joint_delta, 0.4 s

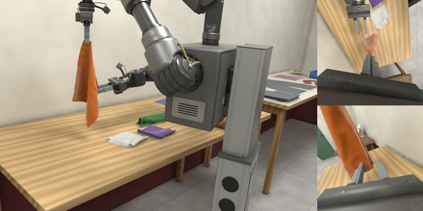R joints 90 36 -117 116 15 -23 -98, 570 -8 1011, 53 82 -22, 84 -54 0, 34. L joints 142 -12 -144 58 -69 76 7, 570 73 1240, 0 0 -100, -65 76 0, 2. Torso joints 700. Base. Camera -280 1061 1346, 42 -86 -28, -89 -46 7

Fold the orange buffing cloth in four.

R500498501497499501502490 L500500500500500500500503 B500500500
